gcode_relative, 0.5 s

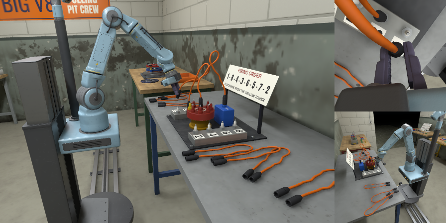R 519 -46 998, 29 -33 -90, -75 -66 0, 17. Base. Camera 195 -1173 1297, 21 92 -33, 97 -23 -3

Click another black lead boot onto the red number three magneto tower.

G91 G1 X61.8 Y-89.7 Z39.6 A-10.6 B-9.2 C7.3 S0.0
